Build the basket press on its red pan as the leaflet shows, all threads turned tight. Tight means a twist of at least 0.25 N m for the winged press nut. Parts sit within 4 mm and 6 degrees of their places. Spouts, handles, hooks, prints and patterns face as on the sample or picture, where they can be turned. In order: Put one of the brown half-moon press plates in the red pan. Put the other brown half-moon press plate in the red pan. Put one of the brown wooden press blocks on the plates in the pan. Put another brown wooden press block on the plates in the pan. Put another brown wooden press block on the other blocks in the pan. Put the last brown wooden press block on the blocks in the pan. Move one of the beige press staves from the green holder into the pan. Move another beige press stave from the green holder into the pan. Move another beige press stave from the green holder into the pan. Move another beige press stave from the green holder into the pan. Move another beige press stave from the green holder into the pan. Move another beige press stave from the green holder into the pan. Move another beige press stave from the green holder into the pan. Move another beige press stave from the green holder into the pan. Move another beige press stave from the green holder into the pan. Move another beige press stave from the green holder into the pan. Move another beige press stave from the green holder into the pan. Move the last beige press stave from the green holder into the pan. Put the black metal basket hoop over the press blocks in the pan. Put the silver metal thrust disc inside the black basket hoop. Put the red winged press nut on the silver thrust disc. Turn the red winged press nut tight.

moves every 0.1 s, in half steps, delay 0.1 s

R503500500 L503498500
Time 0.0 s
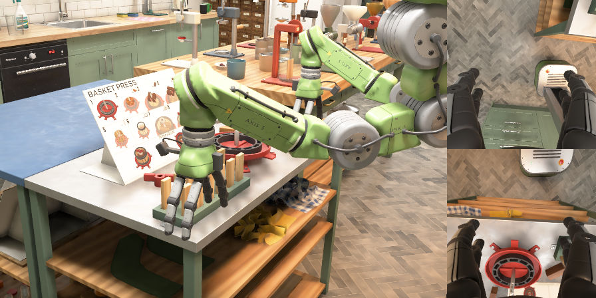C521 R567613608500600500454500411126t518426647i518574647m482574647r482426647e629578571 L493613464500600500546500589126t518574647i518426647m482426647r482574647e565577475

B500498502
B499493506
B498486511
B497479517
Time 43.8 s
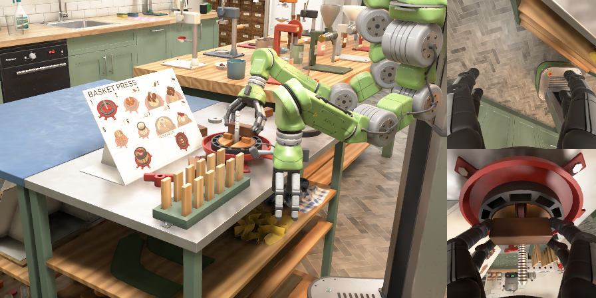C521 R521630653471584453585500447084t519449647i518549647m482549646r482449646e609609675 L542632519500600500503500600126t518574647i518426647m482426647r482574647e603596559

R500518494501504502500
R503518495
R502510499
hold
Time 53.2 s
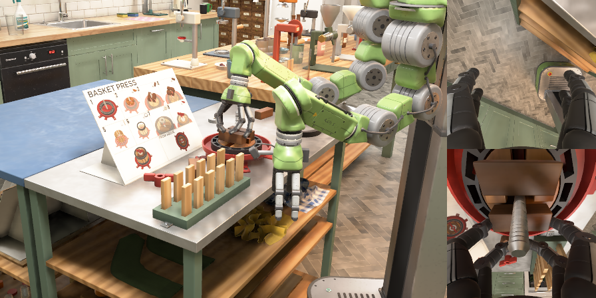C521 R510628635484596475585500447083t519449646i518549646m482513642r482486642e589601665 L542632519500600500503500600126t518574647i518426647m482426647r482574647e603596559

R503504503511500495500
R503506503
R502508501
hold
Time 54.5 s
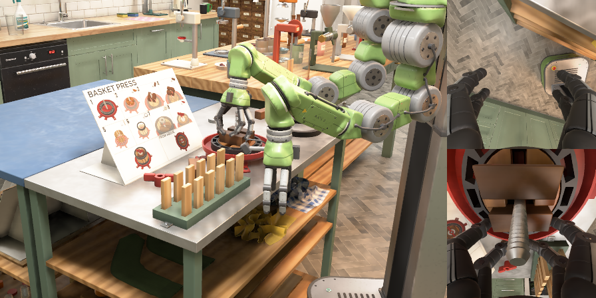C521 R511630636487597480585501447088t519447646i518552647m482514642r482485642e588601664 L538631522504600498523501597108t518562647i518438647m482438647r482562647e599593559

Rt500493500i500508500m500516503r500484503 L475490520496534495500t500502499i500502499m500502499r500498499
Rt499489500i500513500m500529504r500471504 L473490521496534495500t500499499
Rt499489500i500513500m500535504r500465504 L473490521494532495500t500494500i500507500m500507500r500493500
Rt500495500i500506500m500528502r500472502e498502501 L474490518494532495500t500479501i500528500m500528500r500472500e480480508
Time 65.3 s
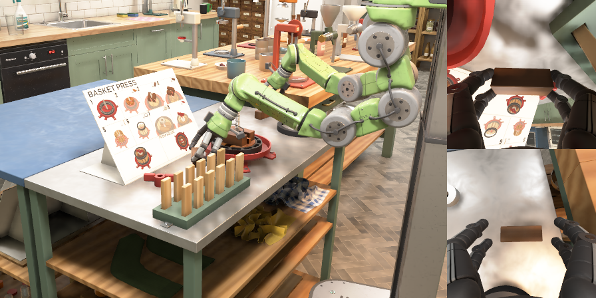C521 R549635764459584535565500576102t518441647i518559647m482559647r482441647e622600683 L488634610447584495510500401084t518551646i518451647m482451647r482551646e588603580

L568430526502526480500
L582446529499530479500e512480500
L590462531497532481500e519498497
L596478539499536487500e531506492
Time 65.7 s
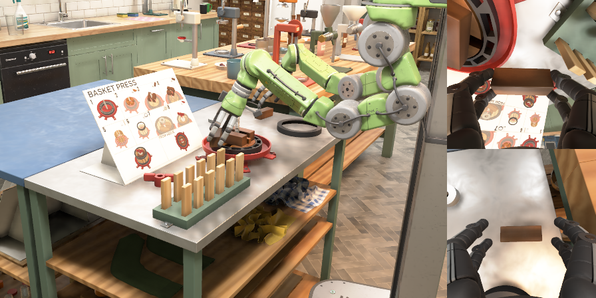C521 R549635764459584535565500576102t518441647i518559647m482559647r482441647e622601683 L502624616457590503492500400084t518551646i518451647m482451647r482551646e590599580

Re500494500 L593488546500538493500e537512488
L585494553501538497500
L571498557501538502500
L546502558504534510500
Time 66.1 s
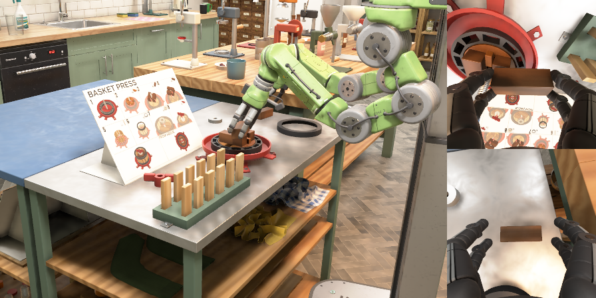C521 R549635764459584535565500576102t518441647i518559647m482559647r482441647e622600683 L521621626462591514465500406084t518551646i518451647m482451647r482551646e597601577

L520504558509526518500
L504504552512520519500
L495502541510514515500
L495502522508508509500
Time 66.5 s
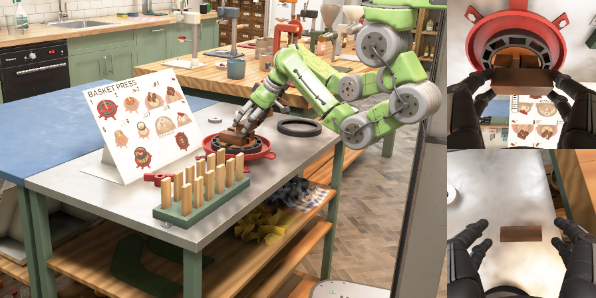C521 R549635764459584535565500576102t518441647i518559647m482559647r482441647e622600683 L524622640454585527448499414084t518551646i518451647m482451647r482551646e601606576

L500500507
hold
hold
L498506501497500499500
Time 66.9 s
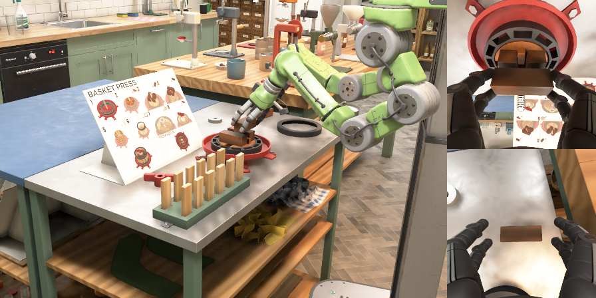C521 R549635764459584535565500576102t518441647i518559647m482559647r482441647e622600683 L523622641454584529447500415084t518551646i518451647m482451647r482551646e601607576

L495514503496500498500
L497514502
L500512500
hold
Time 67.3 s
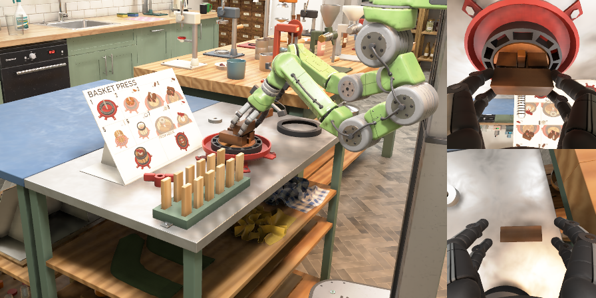C521 R549635764459584535565500576102t518441647i518559647m482559647r482441647e622600683 L523625642455585528447499415084t518551646i518451647m482451647r482551646e600607577

hold
hold
hold
R501502497 L502502499t500486500i500520499m500520499r500478499
R500504496 Lt500495500i500507500m500507500r500492500
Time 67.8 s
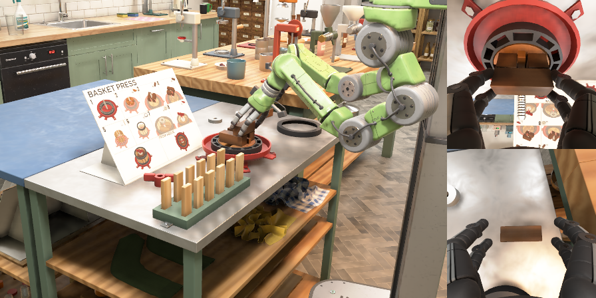C521 R549635764459584535565500576102t518441647i518559647m482559647r482441647e622600683 L523625642455585528447499415084t518551646i518451647m482451647r482551646e601607577

Lt500501500i500499500m500499500r500501500
Lt500501500i500499500m500499500r500501500
R502498499 Lt500502500i500498500m500498500r500502500
L501498497t500502500i500498500m500498500r500502500
L501490497t500505500i500494500m500494500r500505500
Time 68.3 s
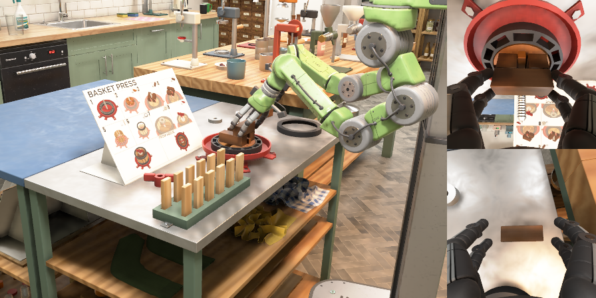C521 R549636763459584535565500576102t518441647i518559647m482559647r482441647e622601683 L523625642455585528447499415090t518554646i518448647m482448646r482554646e601607577

L502478499t500505500i500494500m500494500r500505500
L502470499t500503500r500503500
L501468497
L500466496
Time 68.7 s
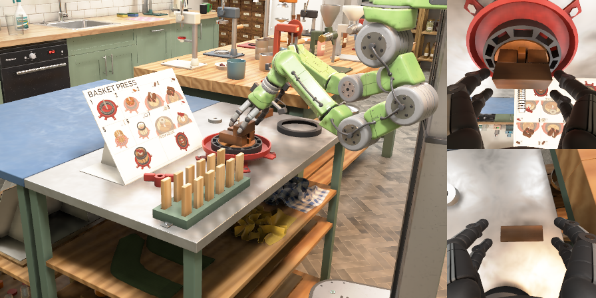C521 R549636763459584535565500576102t518441647i518559647m482559647r482441647e622601683 L523622642455585528447499415100t518558646i518443647m482443647r482558646e600606578

L499464491499498498500
L497466481500494496500
L492468469500490496500
L488472455498484494500
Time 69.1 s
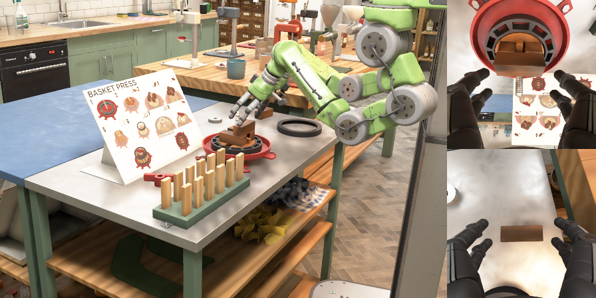C521 R549636763459584535565500576102t518441647i518559647m482559647r482441647e622601683 L522615640455585527449500414100t518558646i518442647m482442646r482558646e598603579

L485478446499482491500t500494500i500503500m500503500r500497500
L480486439499480491500t500488500i500508500m500509500r500491500
L477494437499478491500t500486500i500512500m500512500r500487500
Re500498500 L474502436498478489500t500492500i500512500m500512500r500487500e482500502
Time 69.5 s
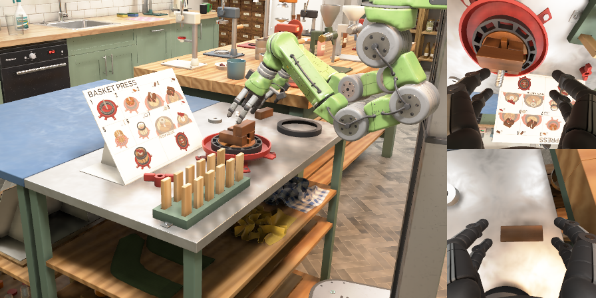C521 R549636763459584535565500576102t518441647i518559647m482559647r482441647e622601683 L519610629457588521460502408092t518552647i518445647m482445646r482555646e596600579

L472508437498478489500t500496500i500512500m500512500r500487500
L470510438499476491500t500498500i500512500m500512500r500488500
L472510437499476491500t500496500i500512500m500512500r500488500
L472512437499478491500t500494500i500512500m500512500r500488500
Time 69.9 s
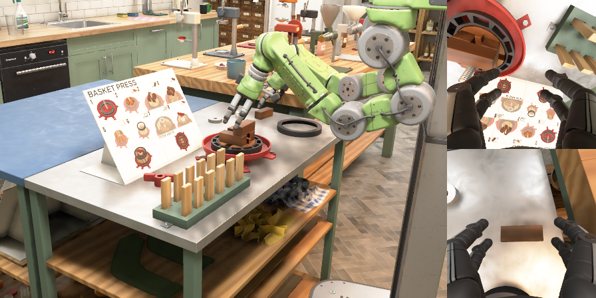C521 R549636763459584535565500576102t518441647i518559647m482559647r482441647e622600682 L513612616461591514476504403068t518544647i518460647m482460646r482539646e593599578

L472512437501478490500t500491500i500512500m500512500r500488500
L473510439501478490500t500488500i500512500m500512500r500488500
L474508441501480490500t500488500i500512500m500512500r500489500
L479506447501482490500t500488500i500505500m500505500r500495500
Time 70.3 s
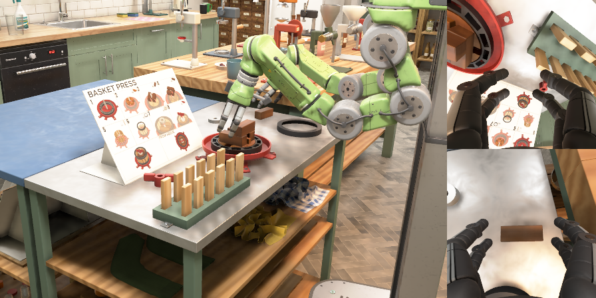C521 R549636763459584535565500576102t518441647i518559647m482559647r482441647e622600682 L506614601467594508495506400041t518532647i518475647m482476647r482524646e587597577

L483502454500484493500t500488500i500505500m500505500r500496500
L488500465500488496500t500496499i500507498m500507498r500493498
L494500475500492496500t500499500i500502500m500502500r500498500
L499500487501496497500t500498500i500502500m500502500r500498500
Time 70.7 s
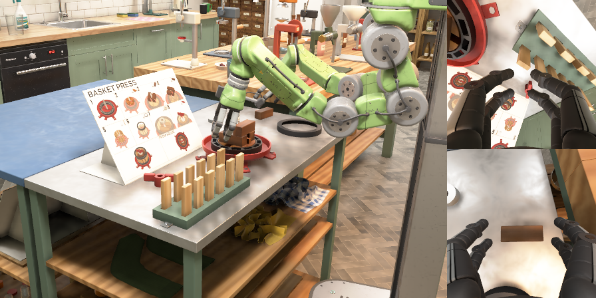C521 R549636763459584535565500576102t518441647i518559647m482559647r482441647e622600682 L502615592472596505505507400023t518520646i518482646m482482646r482518646e584596576

Lt500491498i500509497m500509497r500492497
Lt500499500i500499500m500499500r500502500
Lt500500501m500497501r500503501
Lt500502501
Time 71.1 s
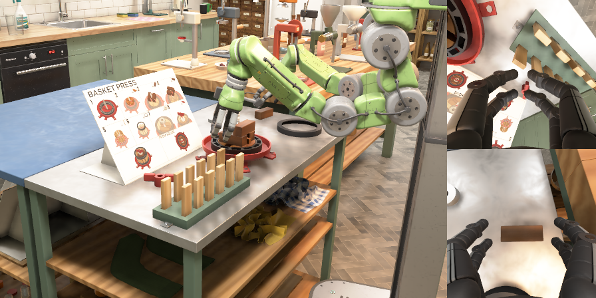C521 R549636763459584535565500576102t518441647i518559647m482559647r482441647e622600682 L502615591473596505507507400015t518517646i518486645m482487645r482514645e584595575

Li500497501
hold
R503498501
hold
hold
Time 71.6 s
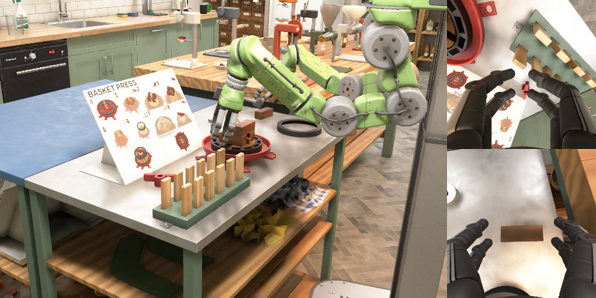C521 R549636764459584535565500576102t518441647i518559647m482559647r482441647e622600683 L502615591473596505507507400020t518518646i518482646m482482647r482518646e584595575

hold
R499512498501500502500
R498528497
R501540497
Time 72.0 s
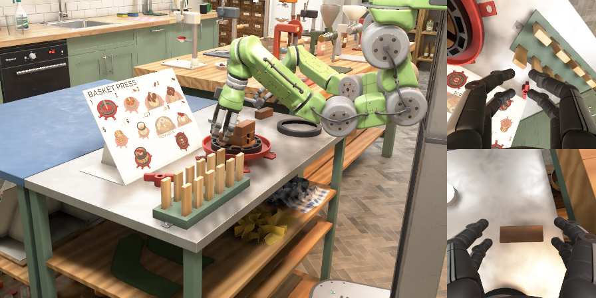C521 R549638763458584536565500576102t518441647i518559647m482559647r482441647e622601682 L502615591473596505507507400020t518518646i518482646m482482647r482518646e584595575

R502544499t500503500i500497500m500497500r500502500
R502542499t500506500i500495500m500495500r500504500
R502532499t500505500i500495500r500504500
R502516499t500503500i500495500m500495500r500504500
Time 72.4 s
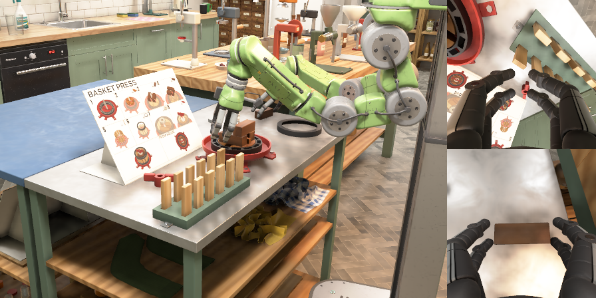C521 R549647763458584535565500576095t518445647i518556647m482556647r482443647e623604681 L502615591473596505507507400020t518518646i518482646m482482647r482518646e584595575

Ri500495500m500495500r500504500
Rt500501500i500495500m500495500r500504500
Rt500502500i500495500m500495500r500504500
Rt500504500i500499500m500499500r500499500
Rt500503500i500494500m500495500r500505500
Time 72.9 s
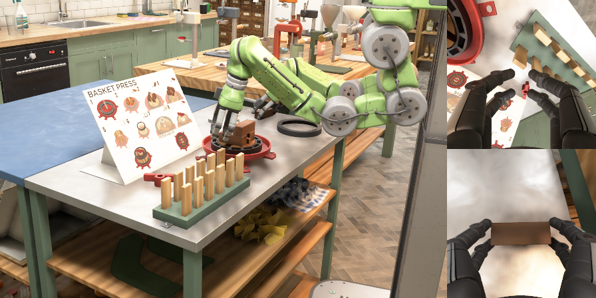C521 R549648763458584536565500576087t518447647i518551646m482551647r482447647e623605681 L502615591473596505507507400020t518518646i518482646m482482647r482518646e584595575

R501494497t500510500i500484500m500484500r500517500
R498478494t500517500i500473498m500473498r500527498
R495458484t500519500i500471497m500472497r500529498
R481448458
R466444431499498498500i500473497
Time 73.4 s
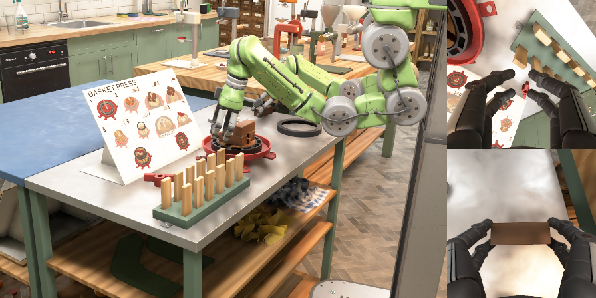C521 R548644762458584536565500576084t518448647i518549647m482549647r482448647e623603681 L502615591473596505507507400020t518518646i518482646m482482647r482518646e584595575

R457446416
R452450409499498498500t500518499
R454456404499496498500
R454460404497496499500
